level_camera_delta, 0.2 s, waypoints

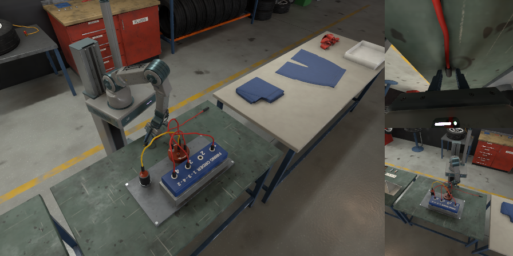R -248 1099 937, -42 82 -39, 68 0 -73, 32. Base. Camera 1117, 3 71 70, 100 -4 0

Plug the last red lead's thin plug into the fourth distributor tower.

R499503499500500500500 B500500500
